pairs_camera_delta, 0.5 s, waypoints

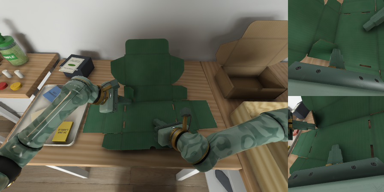R 51 106 521, -45 -20 87, 89 -10 44, 0. L -69 24 553, 65 19 74, 5 96 -29, 0. Base. Head 0 52. Camera 491, 0 -62 -78

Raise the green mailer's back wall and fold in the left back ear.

R: position x=+1 y=+6 z=+11 rotation rx=-2.3 ry=+0.8 rz=-0.4 | L: position x=-43 y=-1 z=-1 rotation rx=-13.1 ry=+4.7 rz=-2.2 | base forward=+0 left=+0 turn_left=+0.0 | head pan=-0.1 tilt=+0.0
